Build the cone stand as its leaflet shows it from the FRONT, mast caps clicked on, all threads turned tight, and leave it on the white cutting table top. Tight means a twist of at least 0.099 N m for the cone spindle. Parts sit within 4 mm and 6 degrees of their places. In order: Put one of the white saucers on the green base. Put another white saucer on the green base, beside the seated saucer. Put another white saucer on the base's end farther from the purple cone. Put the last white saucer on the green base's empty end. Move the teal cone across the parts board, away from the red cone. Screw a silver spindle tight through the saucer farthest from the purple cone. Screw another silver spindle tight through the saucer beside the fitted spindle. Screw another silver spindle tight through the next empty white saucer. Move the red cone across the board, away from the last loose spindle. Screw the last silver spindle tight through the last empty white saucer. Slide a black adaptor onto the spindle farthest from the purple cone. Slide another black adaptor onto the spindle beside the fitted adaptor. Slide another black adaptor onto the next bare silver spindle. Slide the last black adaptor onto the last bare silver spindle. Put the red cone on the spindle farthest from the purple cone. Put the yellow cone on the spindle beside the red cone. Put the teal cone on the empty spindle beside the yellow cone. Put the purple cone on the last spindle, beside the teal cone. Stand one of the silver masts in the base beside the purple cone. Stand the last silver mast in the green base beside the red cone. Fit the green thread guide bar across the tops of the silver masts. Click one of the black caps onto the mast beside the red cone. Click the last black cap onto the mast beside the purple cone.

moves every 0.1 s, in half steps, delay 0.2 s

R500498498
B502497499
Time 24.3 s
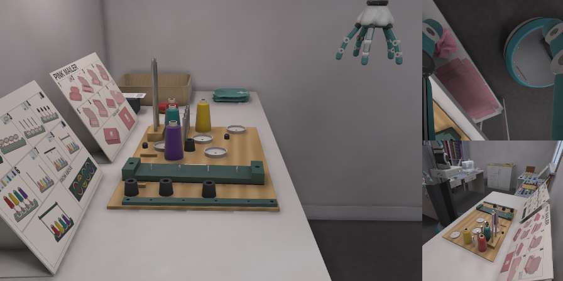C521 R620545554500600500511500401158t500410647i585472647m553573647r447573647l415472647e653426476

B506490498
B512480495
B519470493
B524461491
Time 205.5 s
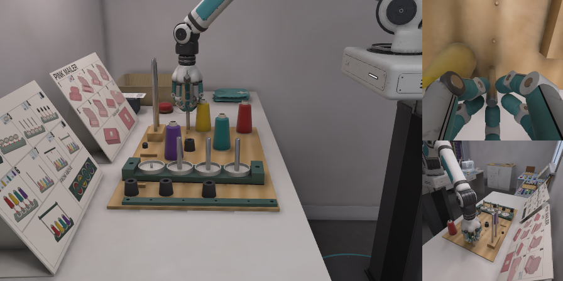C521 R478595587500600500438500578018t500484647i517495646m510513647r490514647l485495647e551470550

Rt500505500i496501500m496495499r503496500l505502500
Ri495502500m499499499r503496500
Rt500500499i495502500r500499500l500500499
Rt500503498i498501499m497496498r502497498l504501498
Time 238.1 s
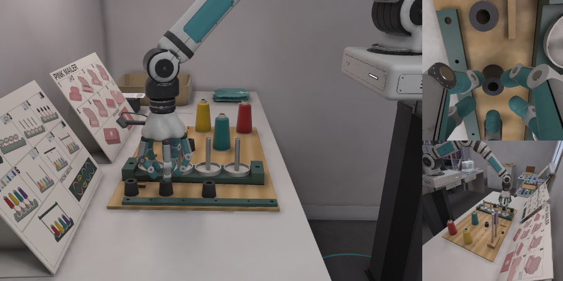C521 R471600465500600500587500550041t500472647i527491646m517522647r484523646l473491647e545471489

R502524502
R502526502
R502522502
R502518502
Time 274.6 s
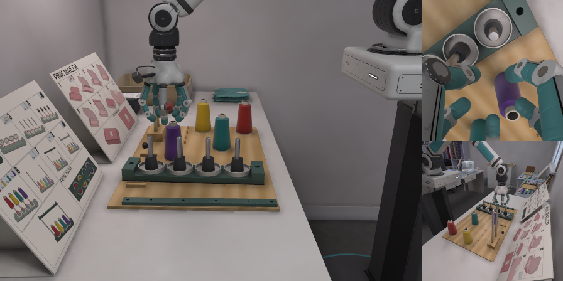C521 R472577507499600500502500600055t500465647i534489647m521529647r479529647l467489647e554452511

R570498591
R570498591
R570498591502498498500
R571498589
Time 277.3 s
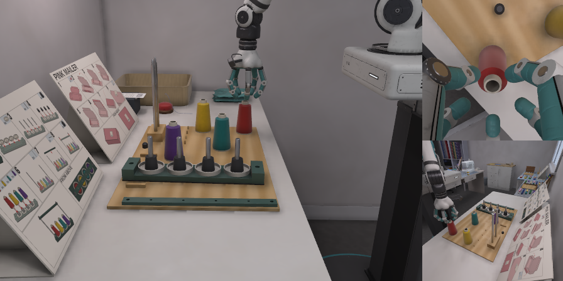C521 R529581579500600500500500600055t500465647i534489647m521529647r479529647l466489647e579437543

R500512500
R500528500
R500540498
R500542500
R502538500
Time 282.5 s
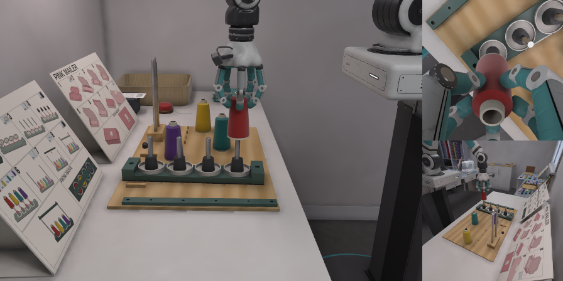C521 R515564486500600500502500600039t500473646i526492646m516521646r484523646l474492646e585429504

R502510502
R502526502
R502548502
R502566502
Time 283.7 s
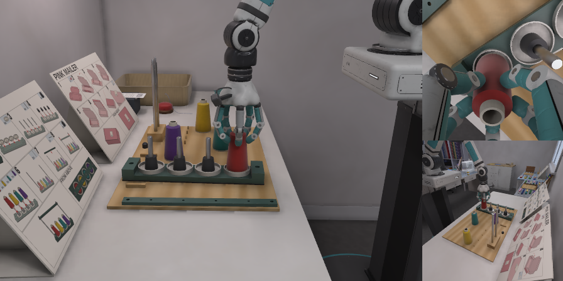C521 R515588486500600500502500600039t500473646i526492646m516521646r484523646l474492646e569439500

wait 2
R502498502t500510496i487503494m492489494r506488495l514505494
R502498502500502500500t500503498i495501498m497496498r502496498l505502498
Rt500499500i500499500m500501500r500501500l499500500
R502498502500502500500
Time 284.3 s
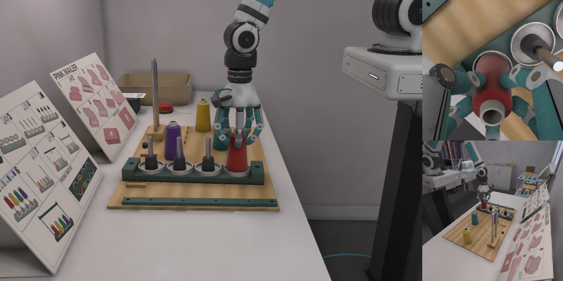C521 R515588486500600500502500600040t500472646i526492646m516522646r483523646l473491647e569439500

R502496502i501500500m501500500r499500500
R502490502t500499500m501500500r499500500l499500500
R501466504t500497500i503499500m502502500r498502500l498499500
R500442510500498500500t500493500i506498500m504505500r496505500l494498500
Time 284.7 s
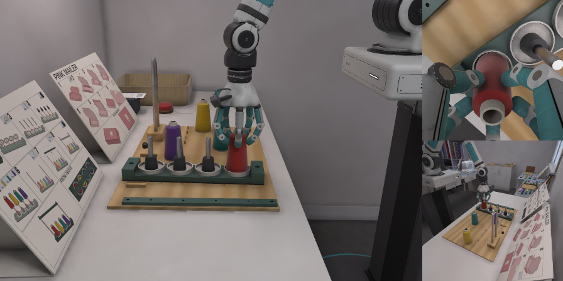C521 R515587486500600500503500600043t500471647i528491647m518523647r482524646l472491647e569439500

R495430528i505498500m503505500r497504500l495498500
R493434545500502500500t500497500
R487454567500506500500
R482478582500506500500
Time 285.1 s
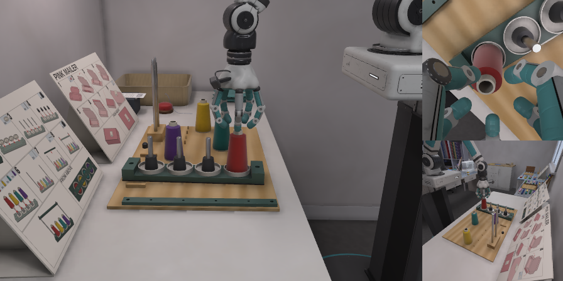C521 R514574492500600500503500600055t500464647i533489647m521528647r479528646l467489647e578433505

R479494594500506500500
R477502602500506500500
R477504606502506500500
R479504606502506500500
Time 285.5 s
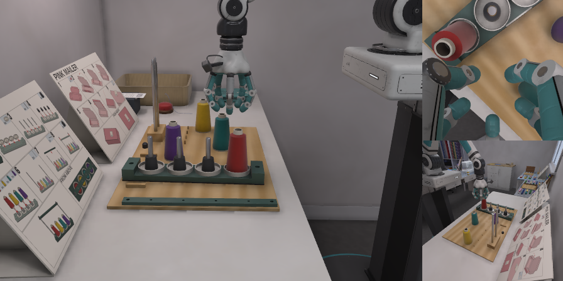C521 R510572511500600499507501600055t500465647i533489647m521528647r479529646l466489647e577433512

R477504604502508500500
R477504604502508500500
R477504604502506500500
R479504604500506500500
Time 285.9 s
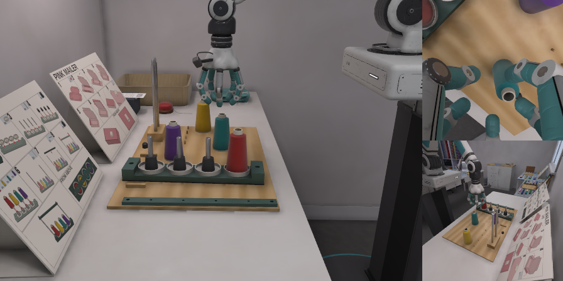C521 R504573533500600500513500599055t500465647i533489647m521528647r479529646l466489647e573436522

R479506604500508500500
R477506604502508500500
R477504604502506500500
R477504602502506500500
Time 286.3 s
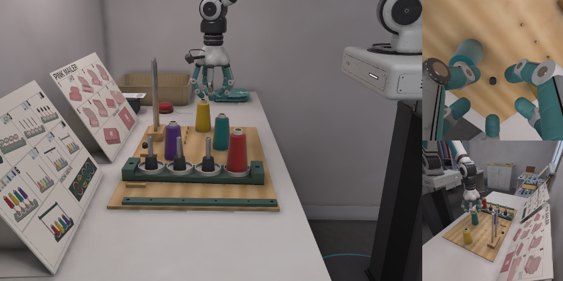C521 R499574556500600500518500598055t500465647i533489647m521528647r479529646l466489647e568441532

R480510596502506500500
R481516588502506502500
R484522570502506502500
R490524549
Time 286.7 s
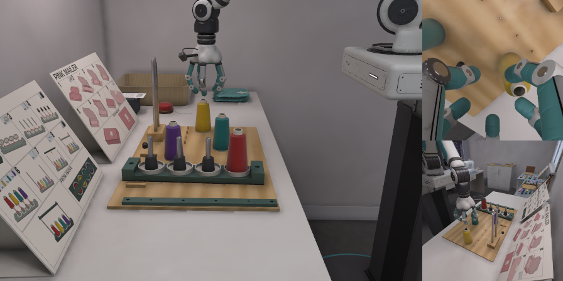C521 R494577577500600500522500597055t500465647i533489647m521528647r479529646l466489647e564448542

R496516524
hold
hold
R502498498500500500500
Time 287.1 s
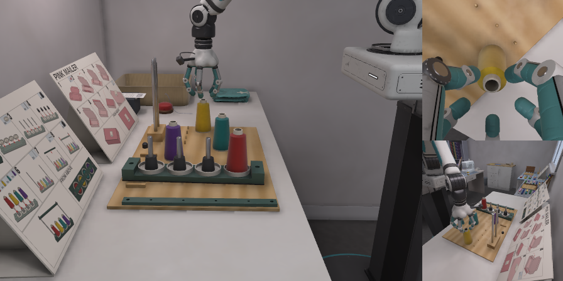C521 R493581584500600500524500597055t500465647i533489647m521528647r479529646l466489647e562453546

hold
hold
hold
hold
R502496498
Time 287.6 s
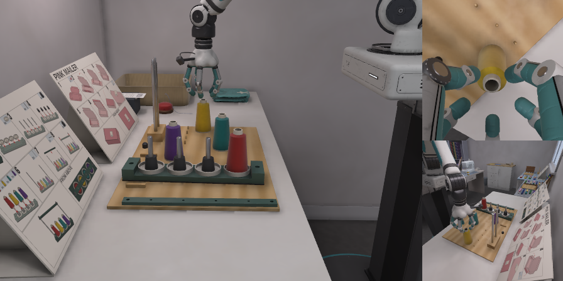C521 R493581584500600500524500597055t500465647i533489647m521528647r479529646l466489647e561453546

R503496496
hold
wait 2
R500514500
R498530500
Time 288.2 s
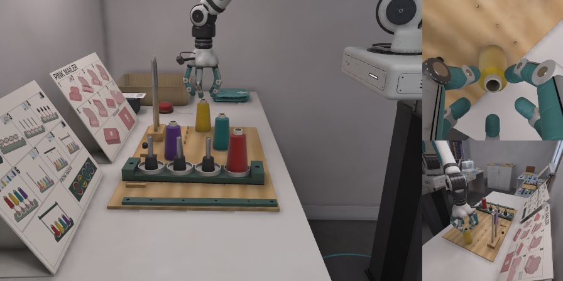C521 R493580583500600500524500597055t500465647i533489647m521528647r479529646l466489647e562452546

R500540500
R500542500
R502540498
R502532498
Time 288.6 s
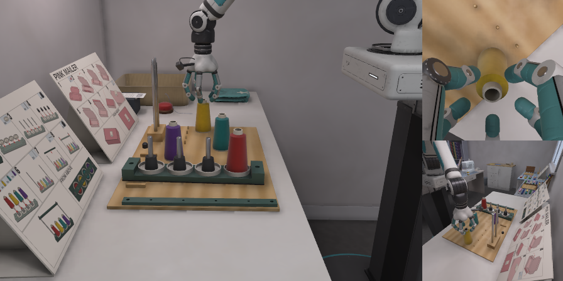C521 R492587583500600500524500597055t500465647i533489647m521528647r479529646l466489647e558457547

R502518498
R502504500
hold
hold
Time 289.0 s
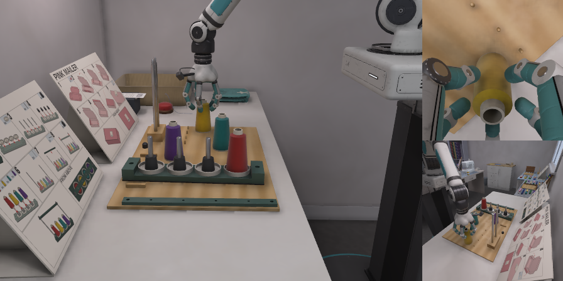C521 R492593583500600500524500597055t500465647i533489647m521528647r479529646l466489647e557460548

Rt500502500i498501500m498499500r501499500l502501500
Rt500505500i495502500m497496500r503496500l505502500
Rt500505500m497496500
Rt500505500i495501500m497496500r503496500l505502500
Rt500505500i495501500m497496500r503496500l505502500
Rt500505500i495501500m497496500r503496500l506502500
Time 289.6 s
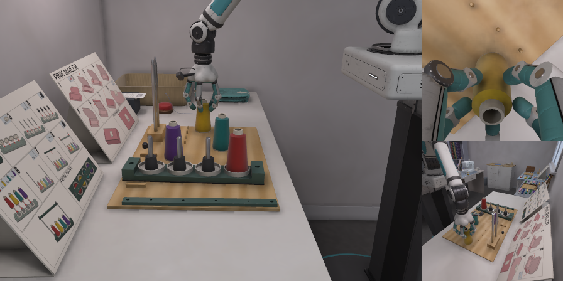C521 R492593583500600500524500597046t500469647i529491647m518525647r481525646l470491647e557460548

Rt500501500i497501500m500499500r503496500l501500500
Rt500504498i495502497m497495497r503496498l506501497
Rt500509496i488504494m492489494r507491495l513504494
Rt500514493i482506490m488484490r510486491l519506490
R502494498i482506491r510485491l519506490
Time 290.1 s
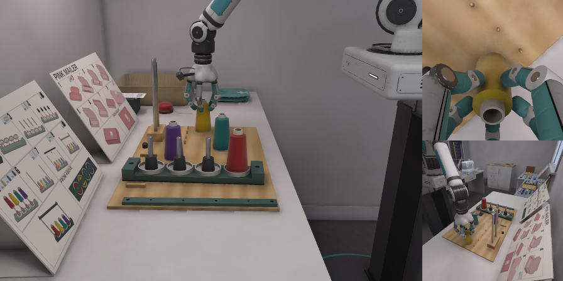C521 R492593583500600500524500597040t500473647i526491646m516523646r484522646l473492647e557460548

R502472488
R502448474r510486492l519505491
R504434452
R507432432
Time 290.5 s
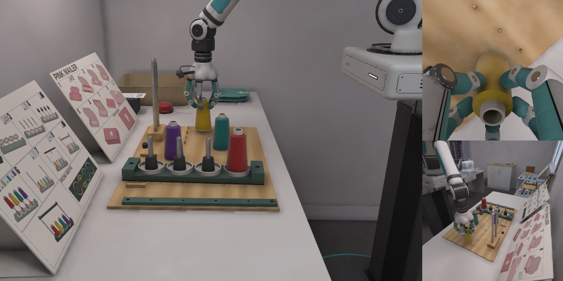C521 R492588581500600500524500597039t500473646i526492646m516523646r484522646l473492646e559456546

R505432420500502500500
R505436418
R506440416
R506440416
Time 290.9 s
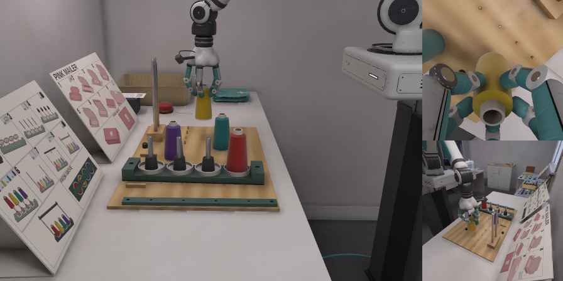C521 R493572562500600501525499597039t500473646i526492646m516523646r484522646l473492646e565445536

R506442414
R506446414498502500500
R506460412
R505474408
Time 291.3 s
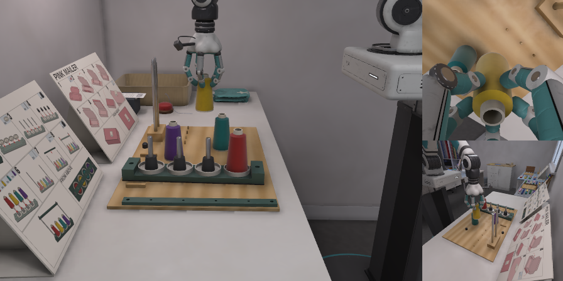C521 R494562546500600501525499597039t500473646i526492646m516522646r484522646l473492646e572437526

R506486402
R506492400
R506494400m490484491l519504491
R508494400498502500500
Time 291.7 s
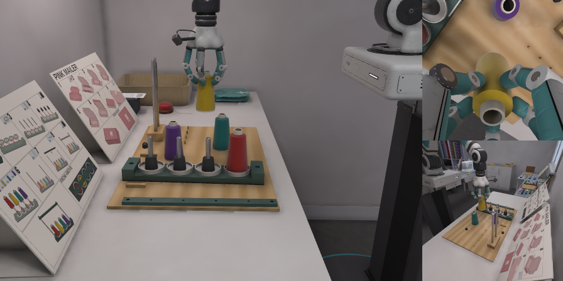C521 R495558522500600501525499597039t500473646i526492646m516522646r484522646l473492646e576434517

R509496398
R506496400
R505504406
R506512416
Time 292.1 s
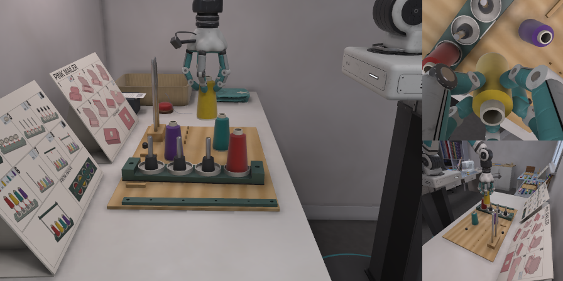C521 R496558500500600501526499596039t500473646i526491646m516522646r484522646l474492646e577433509

R504522438
R504526462
R503518482
R503506496500502500500
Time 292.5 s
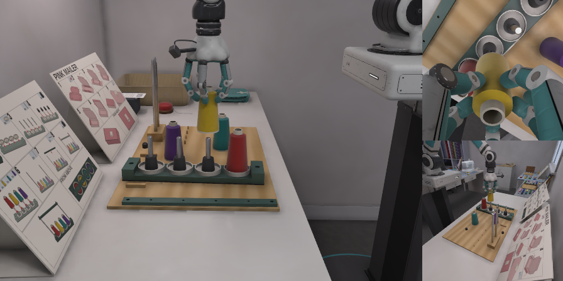C521 R497563488500600500526500596039t500473646i526491646m516522646r484522646l474492646e574435504

hold
hold
hold
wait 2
R503498505
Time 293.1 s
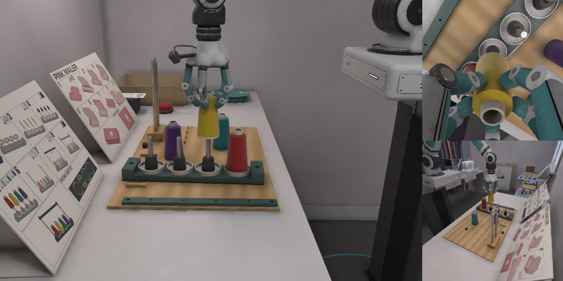C521 R497564487500600501527499596039t500473646i526491646m516522646r484522646l474492646e573436503

hold
R501496504m490485492r510485491
hold
hold
R502510500
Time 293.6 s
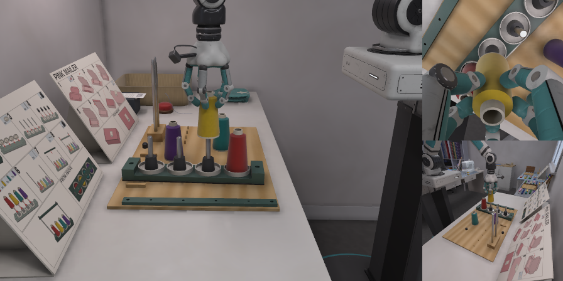C521 R497563488500600501527499596039t500473646i526491646m516522646r484522646l474492646e573435503

R502526500
R502550502
R502568502
R502572502
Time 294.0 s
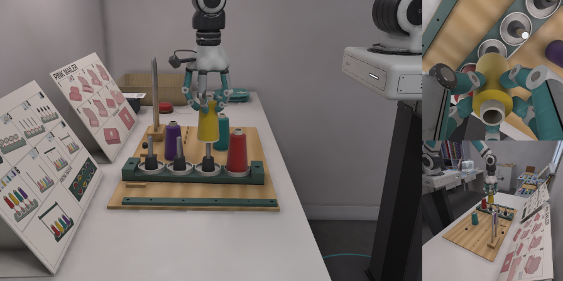C521 R497570488500600501527499596039t500473646i526491646m516522646r484522646l474492646e570438503

R502566502
R504550503
R504534503
R502522502
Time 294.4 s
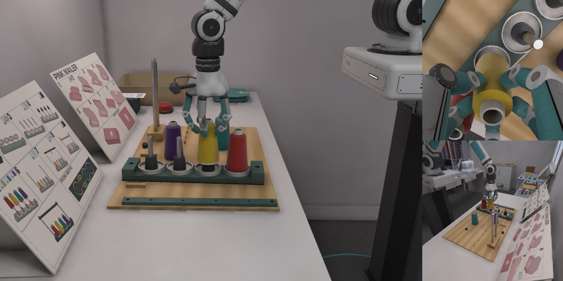C521 R497584488501600501527499596039t500473646i526491646m516522646r484522646l474492646e562444501

R502514500
R502506500
hold
R502498502t500513494m491484492l519503491
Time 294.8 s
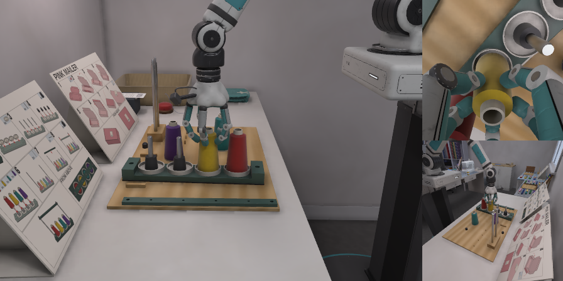C521 R497588488500600501527499596039t500473646i526491646m516522646r484522646l474492646e560446501

hold
Rt500510496i487505494m493488494r507488494l514502494
Rt500503498i495502498m497496498r502496498l505501498
Rt500499500i501500500m500501500r500501500l499500500
R502498502500502500500
Rm501500500r500501500
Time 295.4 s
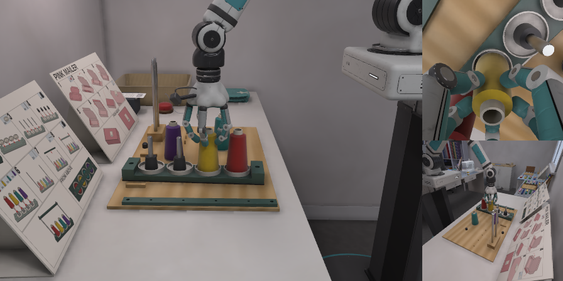C521 R497588488500600501527499596042t500471646i527491646m517524646r483523646l472491647e560446501

Rt500499500i501500500m501500500l500500499
R502490502t500497500i503499500m502502500r498502500l498499500
R503466507t500493500i506498500m504505500r496505500l494498500
R504440513498498502500l495498500
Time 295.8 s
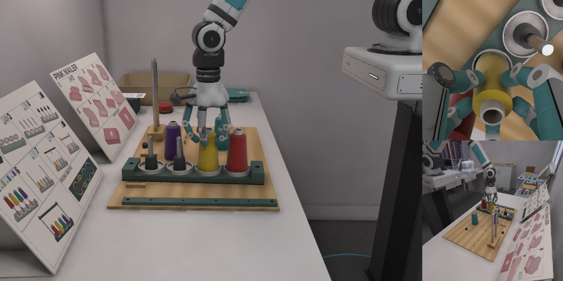C521 R497586488500600501528499596046t500469647i529490647m518525647r482525646l470491647e560446501

R508430528t500497500m502503500r498503500
R511434544
R514456563
R519480582
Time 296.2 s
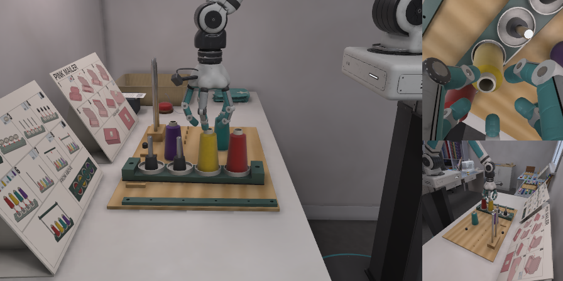C521 R498574493499600500527501596055t500464647i533489647m521528647r479528646l466490646e569439505

R521498595
R522508601
R523512605502502500500
R523514605
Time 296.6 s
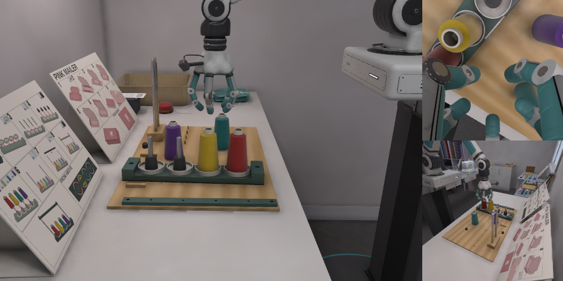C521 R502573512500600499527501596055t500465647i533489647m521529647r479528646l466489646e572436513

R522518599
R520522588
R515526569
R512528551
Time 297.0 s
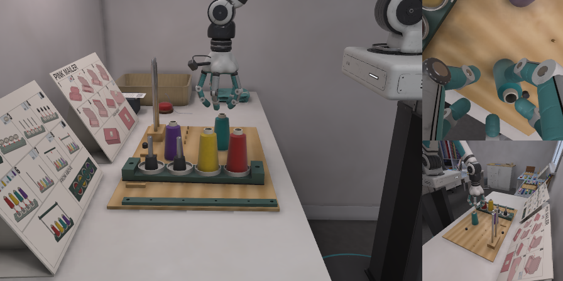C521 R506577533499600499528501596055t500465647i533489647m521529647r479528646l466489646e572437522

R508518526
hold
R502498500
hold
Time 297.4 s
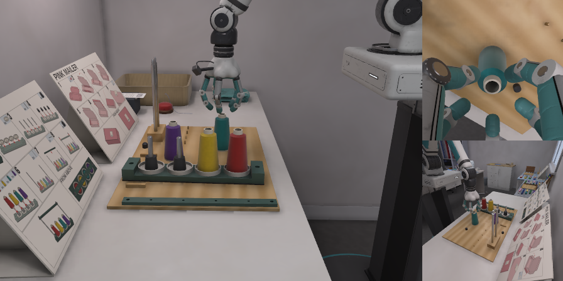C521 R508581540500600500528500596055t500465647i533489647m521529647r479528646l466489646e570438525

R500500500
R500512500
R500526500
R502538500
R502542500
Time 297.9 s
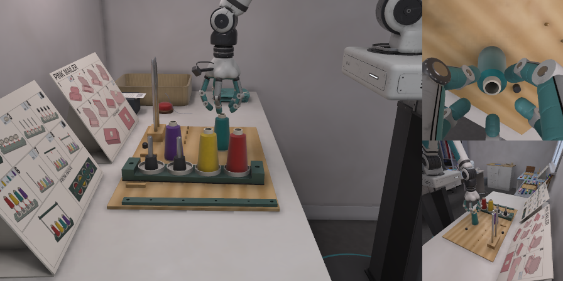C521 R507583540500600500528500596055t500465647i533489647m521529647r479528646l466489646e568440526

R502538500
R502530500
R504518501
hold
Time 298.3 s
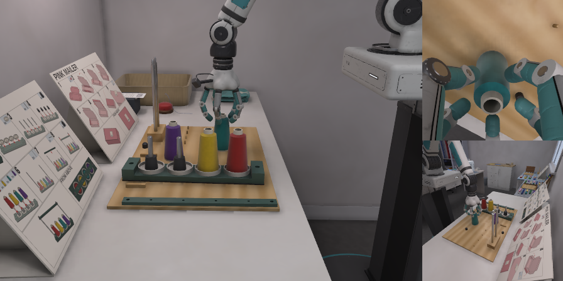C521 R507592540500600500528500596055t500465647i533489647m521529647r479528646l466489646e562445527

hold
R502498500
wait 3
R502498498
hold
hold
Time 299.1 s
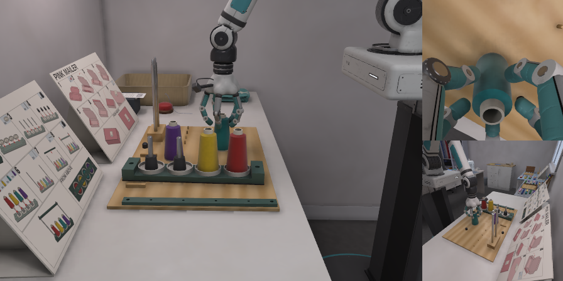C521 R507593540500600500528500596055t500465647i533489647m521529647r479528646l466489646e562445527

hold
Rt500504500i497501500m498497500r502498500l503501500
Rt500505500i495502500m497496500r503496500l505501500
Rt500505500m497496500
Rt500505500i495502500m497496500r503496500l505501500
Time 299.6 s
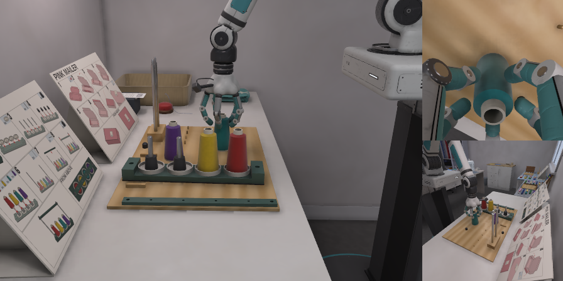C521 R507593540500600500528500596050t500468647i531490647m520527647r481527646l468490647e562445527

Rt500505500i495502500m497496500r503496500l505501500
Rt500505500i495502500m497496500r503496500l505502500
Rt500501499i499500499m499499499r500499499l501500499
Rt500506497i492502496m495493496r505494496l508503496
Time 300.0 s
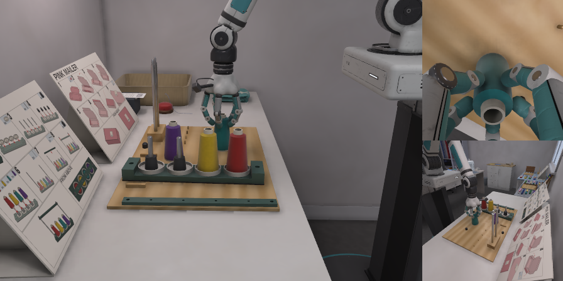C521 R507593540499600500528500596042t500472647i527491647m517524647r483523647l472491647e562445527

Rt500511495i486505493m491487493r509488493l514505493
Rt500514494i482506491m488484491r511485491l518506491
R499486496t500513494r510485492
R492464487l517505492
R483444471500500498500
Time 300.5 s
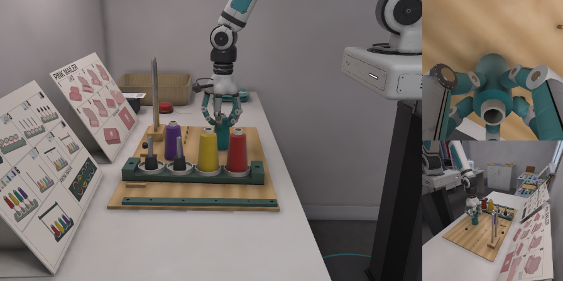C521 R507592539500600500528500596039t500473646i525491646m516523646r484523646l474492646e562445527

R472436451
R464438435500502500500
R459442428
R459446428
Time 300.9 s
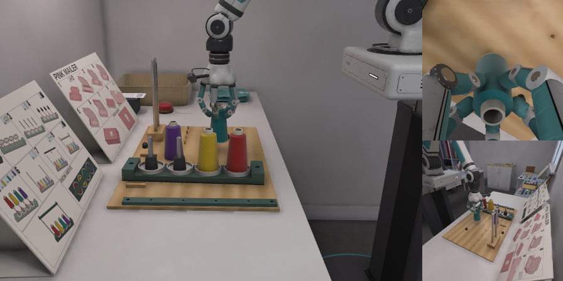C521 R501580529500600501529499596039t500473646i525491646m516523646r484522646l474492646e567440520

R459448428498500500500
R457448428
R457446428
R459448428500502500500
